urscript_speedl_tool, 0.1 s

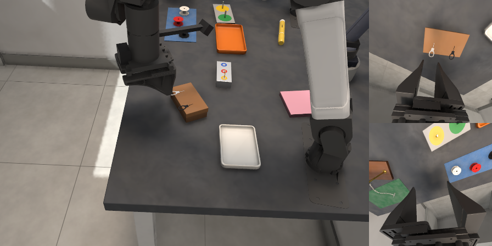R 62 379 1015, -3 100 0, -22 -1 -97, 75. L -20 445 520, -1 100 1, 35 1 -94, 32. Camera 501, 3 73 68, 100 -4 0

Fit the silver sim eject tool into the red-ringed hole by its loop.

speedl(in_tool([0.000, 0.000, 0.000, 0.00, 0.00, 0.00]), a=5) # right
rq_move(0) # right
speedl(in_tool([0.012, -0.004, 0.035, 0.00, 0.00, 0.03]), a=5) # left
rq_move(148) # left
